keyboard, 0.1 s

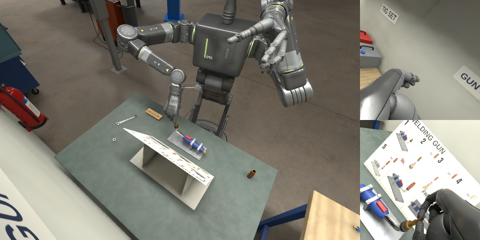R -15 696 548, 0 100 0, -28 0 -96, 0, tips 17 36 106, 20 54 108, 6 45 63, -10 43 56, -22 41 51. L 169 219 393, -83 31 -46, -47 4 88, 96, tips 15 12 123, 21 -106 124, 4 -106 125, -13 -107 122, -28 -104 102. Base. Camera 878, 1 79 62, 100 -1 0

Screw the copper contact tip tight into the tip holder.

R> w1 e12 L> d1
